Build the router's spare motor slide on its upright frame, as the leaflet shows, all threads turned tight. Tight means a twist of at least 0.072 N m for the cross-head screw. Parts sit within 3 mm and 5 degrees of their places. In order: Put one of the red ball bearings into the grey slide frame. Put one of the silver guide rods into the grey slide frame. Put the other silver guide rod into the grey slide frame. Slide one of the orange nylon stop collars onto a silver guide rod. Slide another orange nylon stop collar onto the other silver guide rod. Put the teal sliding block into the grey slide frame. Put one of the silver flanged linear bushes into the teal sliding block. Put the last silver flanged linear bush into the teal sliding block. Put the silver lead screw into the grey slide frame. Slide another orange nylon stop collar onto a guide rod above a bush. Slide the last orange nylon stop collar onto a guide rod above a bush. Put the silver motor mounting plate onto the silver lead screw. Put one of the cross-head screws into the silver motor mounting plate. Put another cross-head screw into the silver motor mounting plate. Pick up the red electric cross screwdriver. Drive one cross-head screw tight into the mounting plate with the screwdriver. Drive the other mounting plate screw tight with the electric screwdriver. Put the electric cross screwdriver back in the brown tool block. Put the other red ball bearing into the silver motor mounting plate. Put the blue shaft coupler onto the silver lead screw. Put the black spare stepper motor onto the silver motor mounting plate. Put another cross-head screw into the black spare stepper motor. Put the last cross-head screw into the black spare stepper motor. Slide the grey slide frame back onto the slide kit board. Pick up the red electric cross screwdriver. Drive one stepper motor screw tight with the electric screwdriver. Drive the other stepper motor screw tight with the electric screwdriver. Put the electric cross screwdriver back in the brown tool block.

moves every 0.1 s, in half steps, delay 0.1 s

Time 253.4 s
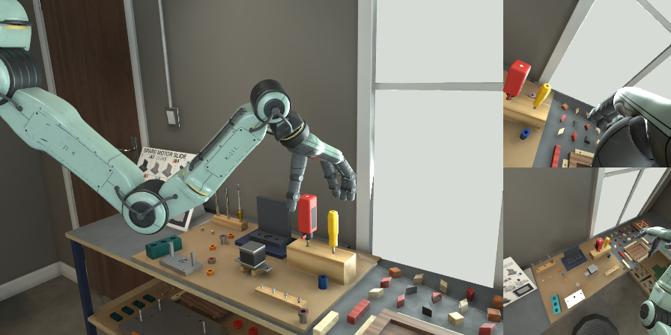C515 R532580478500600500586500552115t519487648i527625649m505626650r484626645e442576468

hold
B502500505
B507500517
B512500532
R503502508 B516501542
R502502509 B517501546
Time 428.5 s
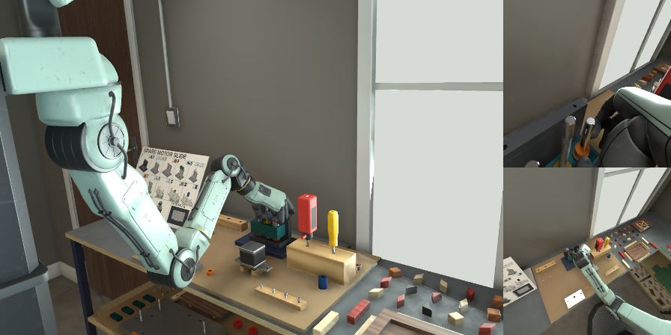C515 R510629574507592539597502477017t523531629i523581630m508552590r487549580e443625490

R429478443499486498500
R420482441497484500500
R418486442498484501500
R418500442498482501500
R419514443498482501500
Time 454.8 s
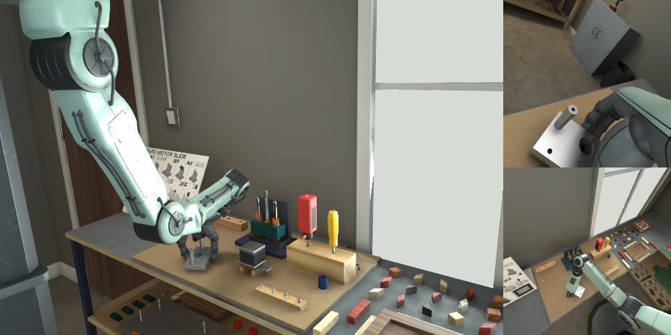C515 R451650560499600500401499517062t521515649i531596650m508596650r487551567e441591484

R499506498500500497500
R500504500
R500502500
hold
hold
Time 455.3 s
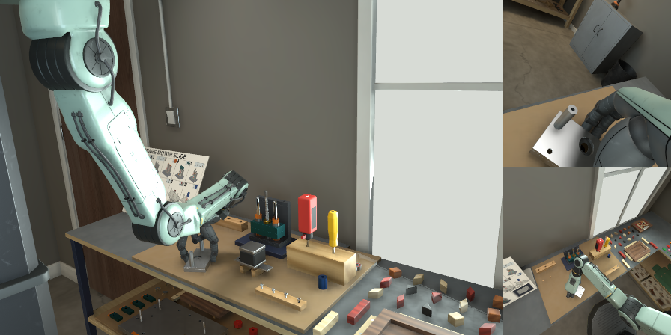C515 R451652560501600500401501517062t521515649i531596650m508596650r487551567e441591484

R500500500t501515499i499492500m500493499
Rt500499500i500499500m500499500
Ri500501500m500501500
hold
Rt500501500i500501500m500501500
Rt500499500i500501500m500501500
Rt500496500i500505500m500505500r500500501
Rt499493500i500507500m500509500r500498506
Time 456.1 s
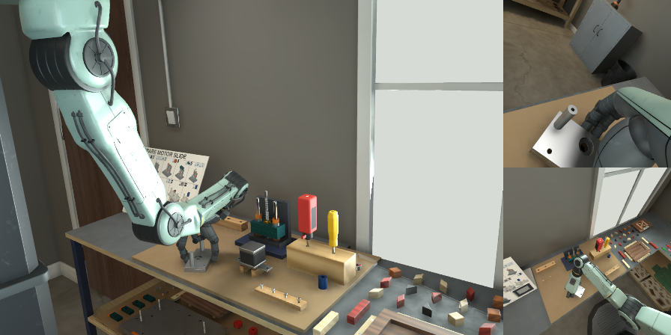C515 R451652560501600500401501517067t521512649i531598650m509598650r487551567e441591484

Rt499496500m500507500
Rt499499500r500499507
Rm499501500r500499506
Rr500499505
Rr500499503
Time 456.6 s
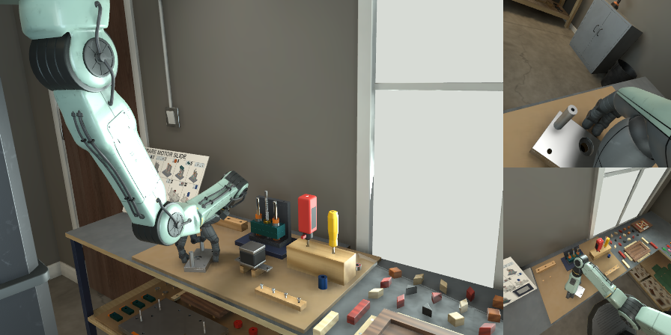C515 R451652560501600500401501517079t520507649i531605650m508605650r487549576e441591484

Rr500500502
hold
R500496500e499494498
R500484500e499482498
R500468500m500499500e499468498
R499454498e499460498
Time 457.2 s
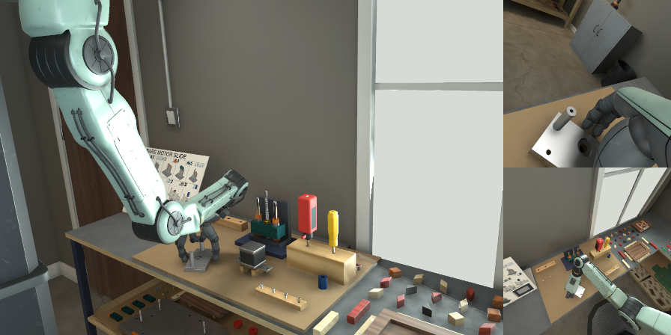C515 R451650560501600500401501517079t520507649i531605650m508606650r487548580e441588484

R499448498e499458498
R500452500e500458500
R500460500e500458500
R500468500e500458500
R500480500e500468500
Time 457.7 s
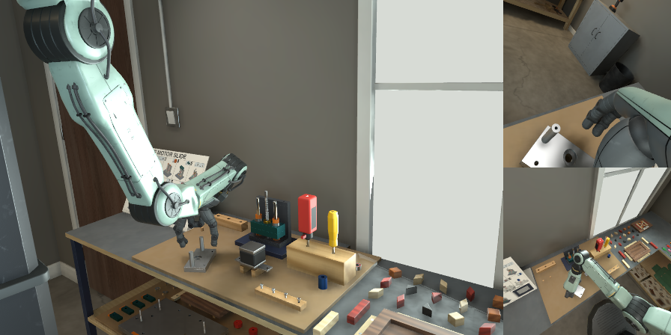C515 R451638560501600500401501517078t520507649i531605650m508605650r487548580e441578484

hold
hold
hold
hold
hold
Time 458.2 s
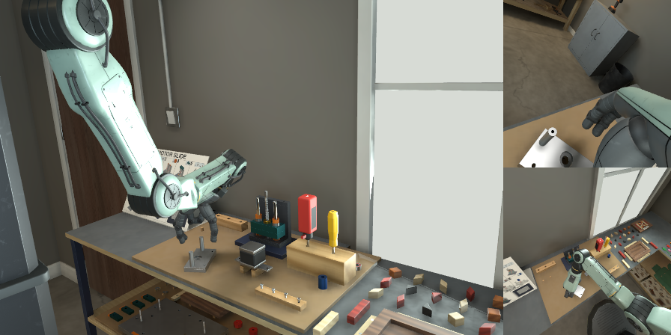C515 R451635560501600500401501517078t520507649i531605650m508605650r487548580e441574484

R499500498501506502500t500498500i500502500m501502500
R499498498501512502500
R498498497500522500500t500499500
R496498495500530500500
R494498492500534500500
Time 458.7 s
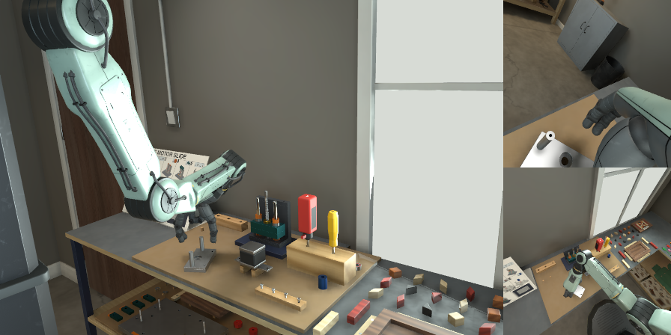C515 R450635559500600500404500530081t519506649i531606650m509607650r487548580e440576481

R495496494500538500500
R495498494500538500500
R495498494500538500500
R495498494502538499500
R495498494502536499500
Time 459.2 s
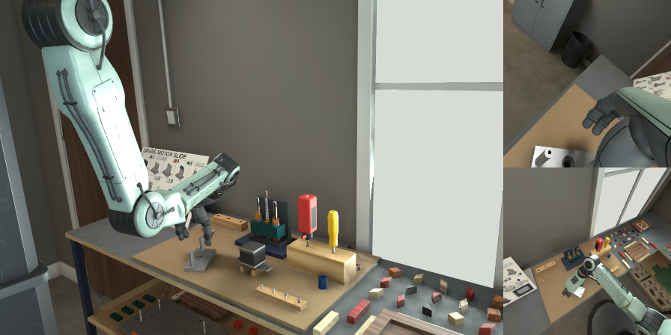C515 R449634557501600500424501565081t519506649i531606650m509607650r487548580e432580467

R495498494500536500500
R495498494500538500500
R495498494500538500500
R495498494502536499500
R495500496502536499500
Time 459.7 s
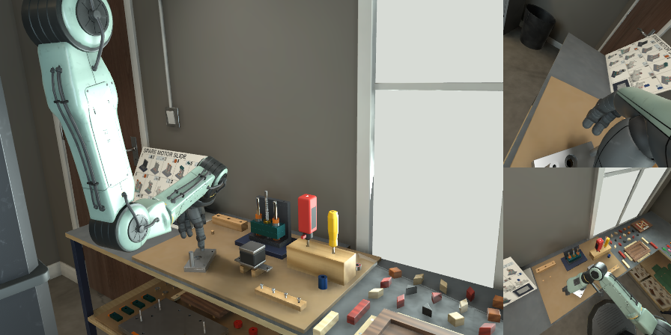C515 R447634556501600500452501587081t519506649i531606650m509607650r487548580e426582456

R496500495500538500500
R498500497500538500500
R499502498502536499500
R499504498502536499500
R499504498500536500500
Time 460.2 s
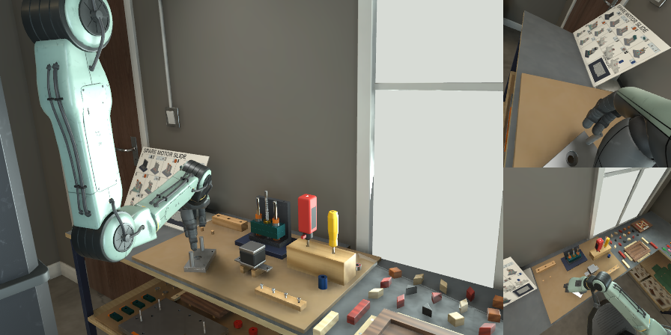C515 R447634555500600500482501598082t519506649i531606650m509607650r487548580e422583449

R500504500500538500500
R501504502502538499500
R501506502502536499500
R502506503500536500500
R504504505500538500500
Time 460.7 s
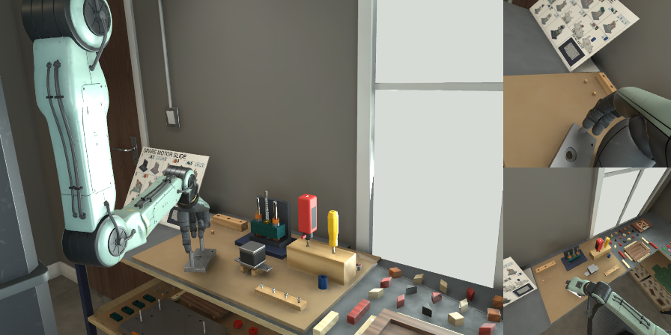C515 R447636555500600499522501598082t519506649i531606650m509607650r487548580e420583443

R502506503502538499500
R502508503502536499500
R504508502500536500500
R504506502500538500500
R504506505500538500500
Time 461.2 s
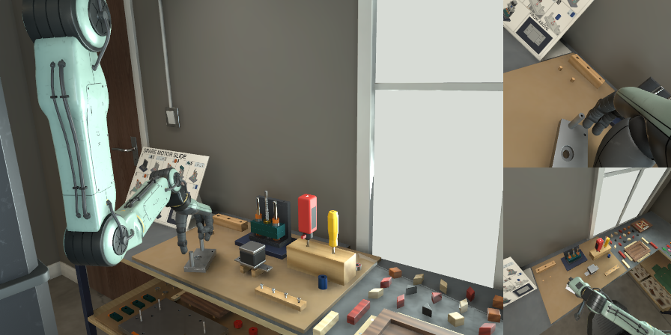C515 R448637556500600500552500585082t519506649i531606650m509607650r487548580e420583443

R504506505500538500500
R502506503500538500500
R502506503500536500500
R502506503500536500500
R502508503499538498500
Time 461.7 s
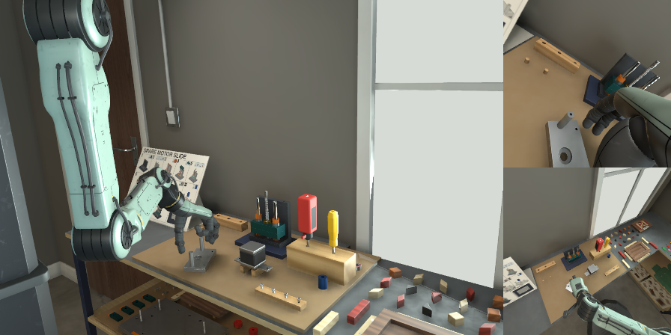C515 R449639557500600501582500558082t519506649i531606650m509607650r487548580e421583449

R504508505497538500500
R504506505498536501500
R504506505500536500500
R502506503500538500500
R502506503500538500500
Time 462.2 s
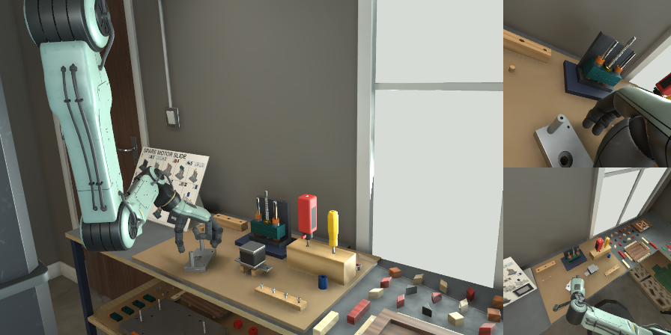C515 R450641558500600501596500528082t519506649i531606650m509607650r487548580e421582458

R504506505500536500500
R502508503498536501500
R504506502497536500500
R504504502499534498500
R502504503500524500500
